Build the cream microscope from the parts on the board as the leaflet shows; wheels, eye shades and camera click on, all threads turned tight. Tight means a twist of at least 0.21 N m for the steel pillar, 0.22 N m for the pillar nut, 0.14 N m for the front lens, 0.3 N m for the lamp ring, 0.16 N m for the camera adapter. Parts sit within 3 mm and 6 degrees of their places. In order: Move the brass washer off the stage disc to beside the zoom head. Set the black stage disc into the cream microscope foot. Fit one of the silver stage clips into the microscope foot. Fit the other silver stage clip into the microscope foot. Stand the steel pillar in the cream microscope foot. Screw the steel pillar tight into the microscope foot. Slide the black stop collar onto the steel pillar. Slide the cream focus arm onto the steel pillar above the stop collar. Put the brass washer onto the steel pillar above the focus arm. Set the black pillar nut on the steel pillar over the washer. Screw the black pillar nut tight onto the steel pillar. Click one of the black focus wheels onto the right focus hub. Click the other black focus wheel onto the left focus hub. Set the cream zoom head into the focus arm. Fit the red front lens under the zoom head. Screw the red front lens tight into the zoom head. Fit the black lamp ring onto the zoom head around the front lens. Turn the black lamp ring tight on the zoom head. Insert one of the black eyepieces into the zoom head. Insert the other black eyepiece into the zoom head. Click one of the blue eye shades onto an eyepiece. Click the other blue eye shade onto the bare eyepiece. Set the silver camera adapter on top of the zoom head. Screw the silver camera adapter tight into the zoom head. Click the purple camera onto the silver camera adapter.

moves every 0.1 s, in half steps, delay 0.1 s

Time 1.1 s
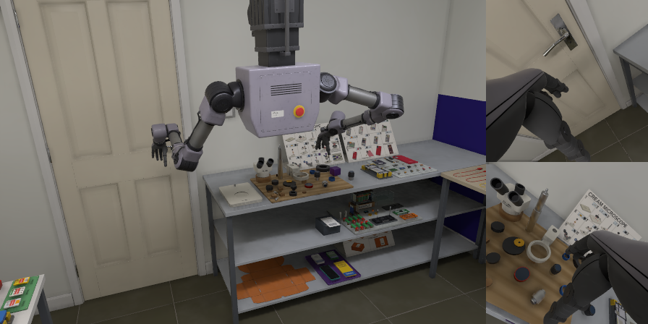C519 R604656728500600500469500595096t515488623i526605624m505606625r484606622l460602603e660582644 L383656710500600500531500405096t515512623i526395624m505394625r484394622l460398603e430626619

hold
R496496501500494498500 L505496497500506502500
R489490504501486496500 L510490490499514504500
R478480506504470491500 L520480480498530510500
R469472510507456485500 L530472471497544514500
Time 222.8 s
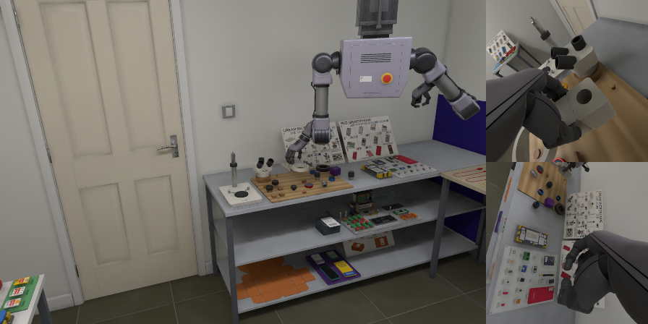C519 R753609769531591529407523528004t515533608i522560609m505544574r489540566l473538559e764595680 L567682763500600501596500529043t516480624i523422625m505422625r487425621l467428610e592622687

B475496541
B467495555
B462494563
B461494565
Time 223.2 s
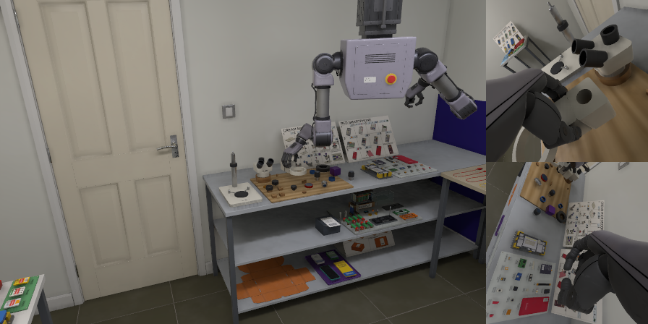C519 R739609770527591532404523516004t515533608i522560609m505544574r489540566l473538559e761595685 L555682739500600501591500542043t516480624i523422625m505422625r487425621l467428610e590622666

Lt503459484r500505499 B463494563
B469495552
B477496540
B487498523
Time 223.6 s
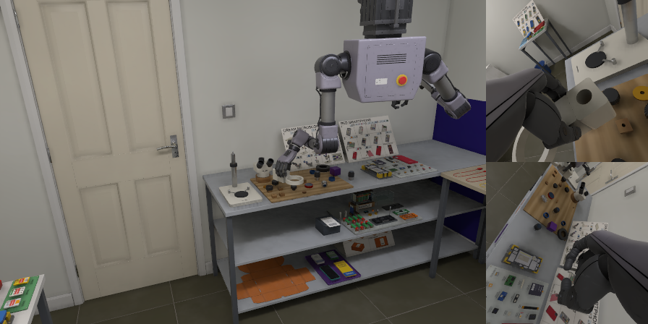C519 R720609770521591537403523498004t515533608i522560609m505544574r489540566l473538559e758595689 L545682707500600501582500557043t515480624i523422625m505422625r487424621l467428610e592622643

hold
hold
hold
hold
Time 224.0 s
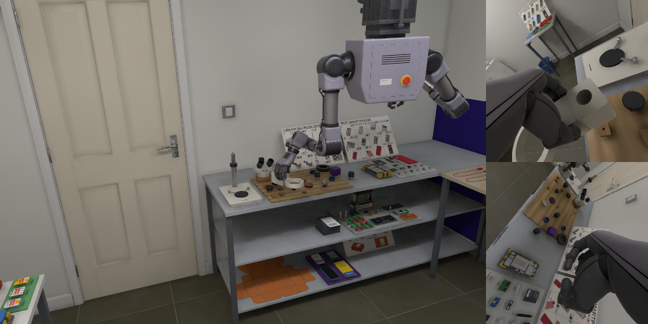C519 R717609770520591537403523496004t515533608i522560609m505544574r489540566l473538559e758595690 L544682703499600501581500559043t515480624i523422625m505422625r487424621l467428610e592622641

hold
hold
L498488502
L495478503
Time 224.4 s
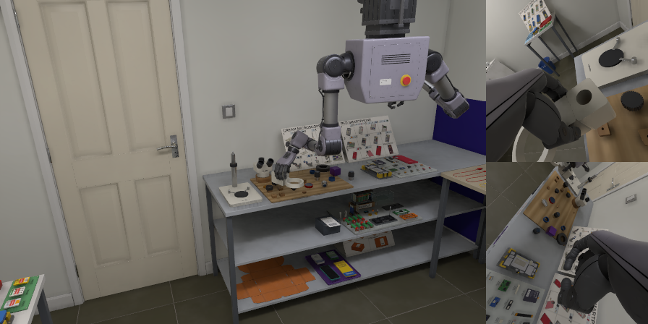C519 R717609770520591537403523496004t515533608i522560609m505544574r489540566l473538559e758595690 L544682703499600501581500559043t515480624i523422625m505422625r487424621l467428610e592622641

L493464507502502500500
L489450512504504501500
L485434513504504503500
L480420516504506503500
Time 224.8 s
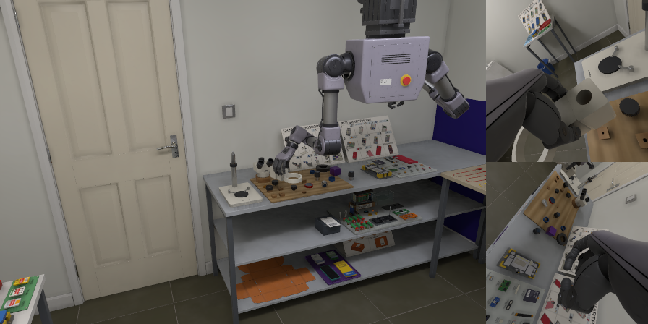C519 R717609770519591537403523496004t515533608i522560609m505544574r489540566l473538559e758595690 L542672705498600503582499557043t515480624i523422625m505422625r487424621l467428610e591622641

L480416520506508501500
L477414524506508501500
L472420529507510504500
L466424536511512506500
